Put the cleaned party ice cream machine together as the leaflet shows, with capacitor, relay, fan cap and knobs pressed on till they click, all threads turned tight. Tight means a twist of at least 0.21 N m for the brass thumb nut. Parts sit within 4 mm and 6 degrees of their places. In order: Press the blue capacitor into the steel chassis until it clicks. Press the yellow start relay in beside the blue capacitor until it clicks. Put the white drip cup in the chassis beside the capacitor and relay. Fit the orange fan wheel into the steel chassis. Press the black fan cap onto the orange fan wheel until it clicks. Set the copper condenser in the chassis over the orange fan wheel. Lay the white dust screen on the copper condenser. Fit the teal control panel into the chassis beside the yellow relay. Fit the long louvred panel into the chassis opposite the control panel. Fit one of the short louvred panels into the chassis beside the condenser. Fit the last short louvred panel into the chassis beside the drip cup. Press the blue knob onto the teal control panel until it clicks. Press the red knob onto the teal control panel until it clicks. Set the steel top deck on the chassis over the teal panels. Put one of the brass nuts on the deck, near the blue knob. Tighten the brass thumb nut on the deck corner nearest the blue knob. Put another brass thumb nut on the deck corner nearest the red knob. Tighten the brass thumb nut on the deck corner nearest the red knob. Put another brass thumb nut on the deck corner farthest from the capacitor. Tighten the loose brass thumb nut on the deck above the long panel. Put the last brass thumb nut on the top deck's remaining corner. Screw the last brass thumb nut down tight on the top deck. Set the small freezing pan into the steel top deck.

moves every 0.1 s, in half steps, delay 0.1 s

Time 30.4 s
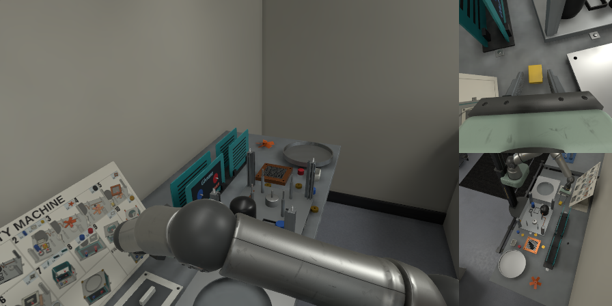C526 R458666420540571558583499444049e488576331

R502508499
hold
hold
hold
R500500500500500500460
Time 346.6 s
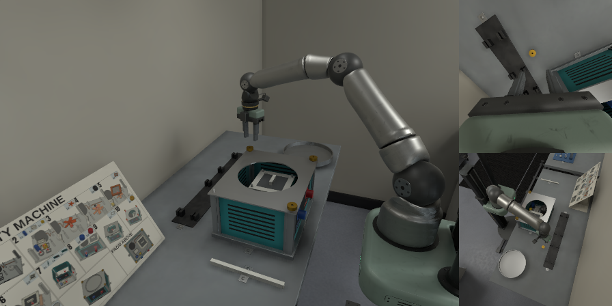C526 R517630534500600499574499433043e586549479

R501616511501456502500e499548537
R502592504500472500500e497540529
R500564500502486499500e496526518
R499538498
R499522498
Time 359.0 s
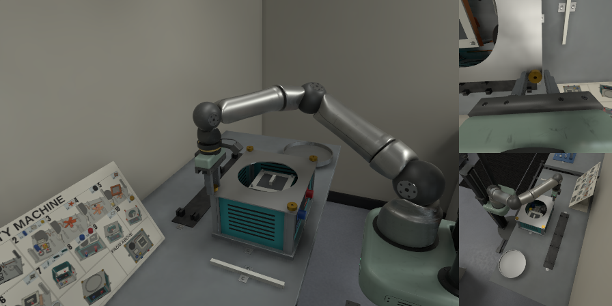C526 R482626437501600500464500407034e562570479

R500500500500500500500
hold
R500500500500508500466
R500500500500548500500
R500500500500590500500e506476490
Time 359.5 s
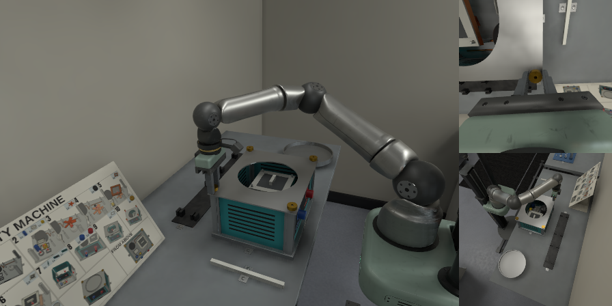C526 R482626437500600500450500413027e562568478

R500500500500610500500
R500500500500612500500e507468483
R500500500500612500500
R500500500500612500500e508468480
R500500500502612499500
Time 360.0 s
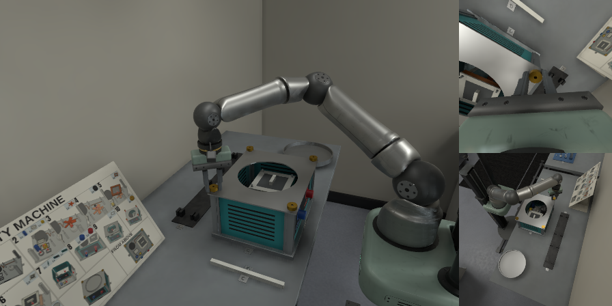C526 R482626437500600499400500502027e565560474

R500500500500612500500e505466475
R500500500500612500500
R500500500500612500500e503468471
R500500500500612500500
R500500500500612500500e502470470
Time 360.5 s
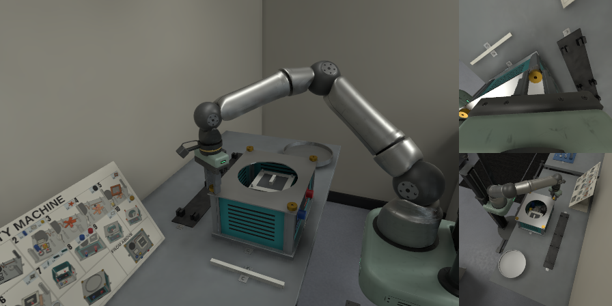C526 R482626437499600500446500584027e566552468

R500500500500612500500
R500500500499612498500
R500500500499612498500e500476466
R500500500500612500500
R500500500500612500500e501478468
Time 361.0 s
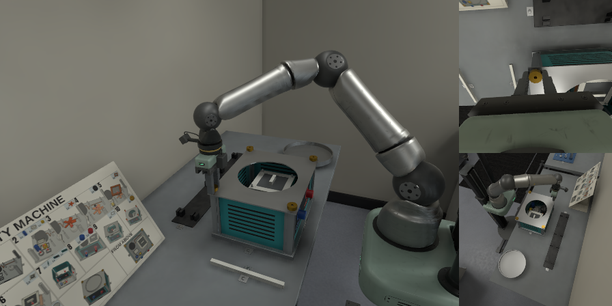C526 R482626437500600500548500587027e567544459

R500500500500612500500
R500500500500612500500
R499500498500612500500e499484469
R499500498500612500500
R500500500500610500500
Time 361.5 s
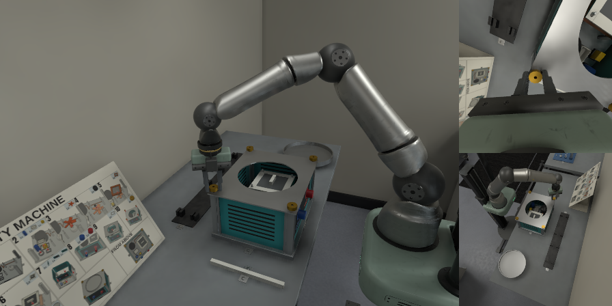C526 R482626437500600500599500487027e567538447

R500500500500610500500e498488470
R500500500500604500500
R499500498500564500500
R499500498500522500500
hold
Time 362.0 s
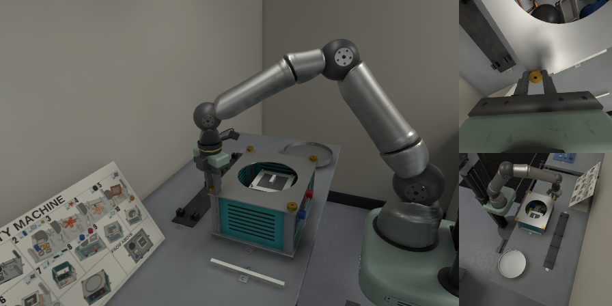C526 R482626437500600500567500425027e567535441

hold
R500500500500452500510e500506518
R500500500500404500507
R500500500500388500500
R500500500500386500500e501514536
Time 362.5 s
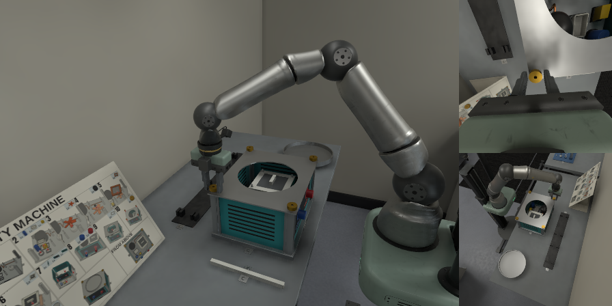C526 R482626437500600500593500463034e567536444

R500500500500388500500
R501500502500390500500
R502500499500388500500e501522536
R500500500500388500500
R498502501500388500500e497526538
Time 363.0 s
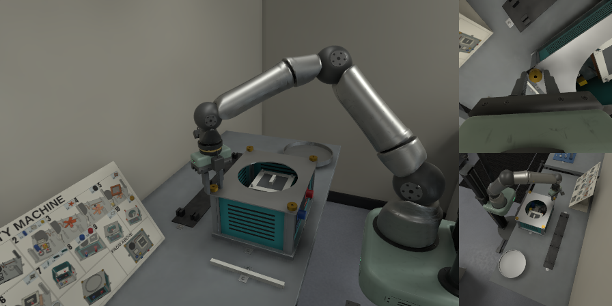C526 R482626437499600500568500573034e568542455

R499500498502388499500
R501500502500388500500e496528536
R500500500500388500500
R500502500500388500500
R499500498500388500500e494532532
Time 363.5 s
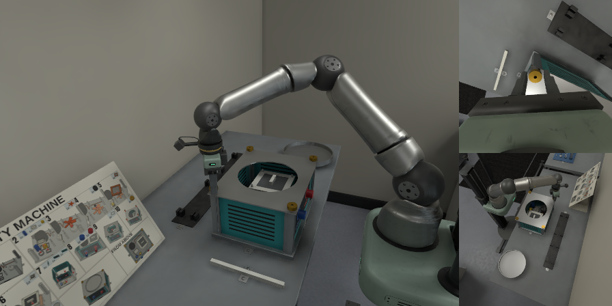C526 R482626437499600500467500594034e567549465

R500500500500390500500
R501500502500390500500e494536531
R500500500500388500500
R500502500500388500500e492536527
R500500500500388500500
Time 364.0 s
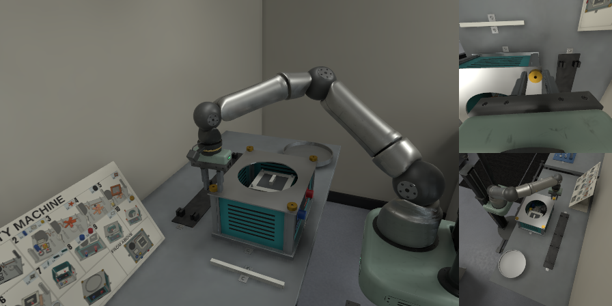C526 R482626437500600499401500516034e565559473

R500500500500388500500e492534520
R500500500500388500500
R500502500500390500500e491534518
R500500500501390502500
R500500500500396500500e493530513
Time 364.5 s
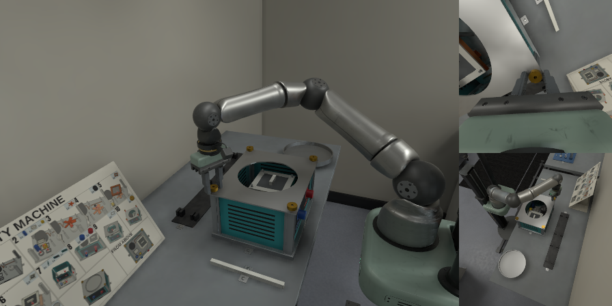C526 R482626437500600500439500421034e563568478

R500500500500436500500
R500502500500478500500
hold
hold
R500500500500548500466
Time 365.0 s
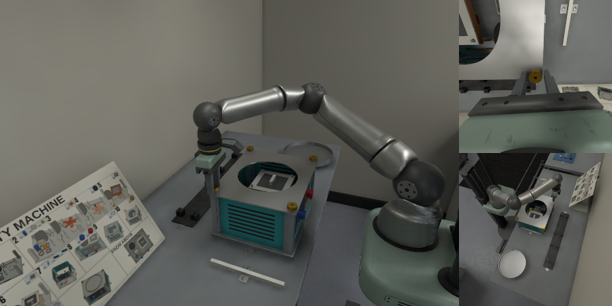C526 R482626437500600500465500406034e562570479

R500500500500596500500e506474490
R500498500500612500500
R500498500500614500500e507468483
R500498500500612500500
R500498500500612500500e507466478
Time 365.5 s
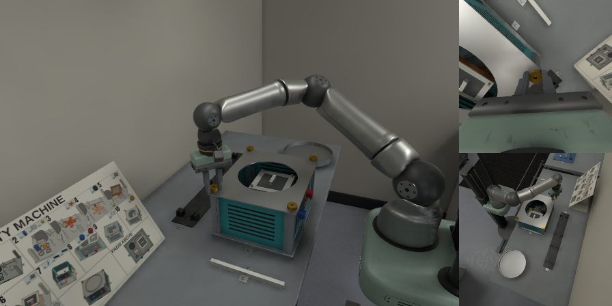C526 R482626437500600499402500480025e564562475

R500498500502612499500
R500498500502612499500e505466475
R500498500500612500500
R500498500500612500500
R500498500502612499500e505468470
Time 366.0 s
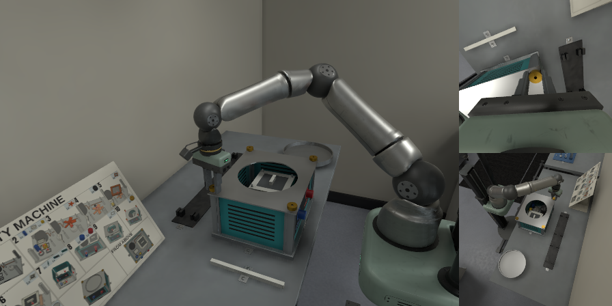C526 R482626437499600499429500570025e566554470

R500498500500612500500
R500498500500612500500
R500500500500612500500e501472468
R500500500500612500500
R500500500500610500500
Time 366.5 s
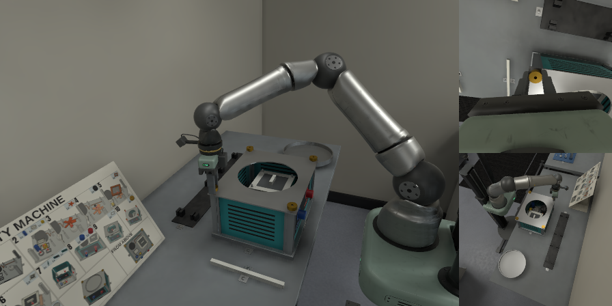C526 R482626437499600500539500592025e567544459

R502500499500612500500e500478466
R502498499500612500500
R500498500500612500500
R499500498500612500500e498486470
R499500498500612500500
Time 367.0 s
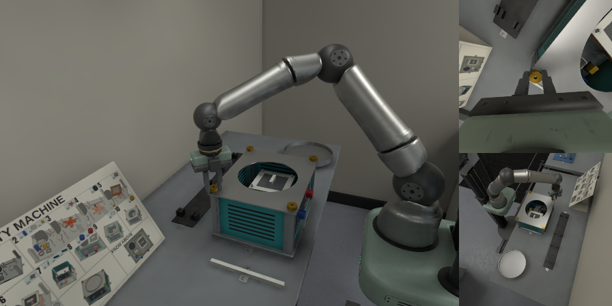C526 R482626437500600501600500509025e567538449

R499500498500612500500
R499500498500612500500
R499498498500604500500e499490476
R499498498500564500500
hold
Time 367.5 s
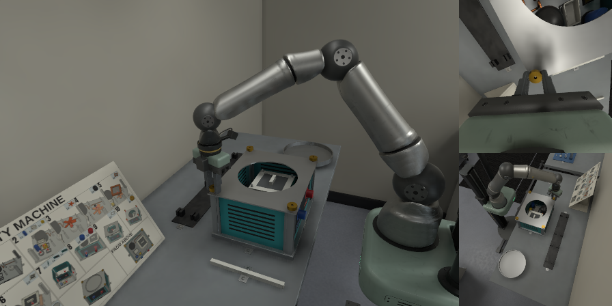C526 R482626437500600500567500426025e567535442

hold
hold
R499498498500452500510
R499498498500402500509
R500500500500386500500e503514535
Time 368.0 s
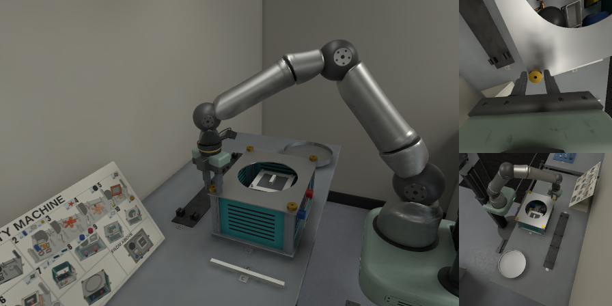C526 R482626436500600501589500454034e567536444

R501502502500388500500
R499502503498388501500
R500500500500388500500e501518536
R500500500500388500500
R500500500500388500500
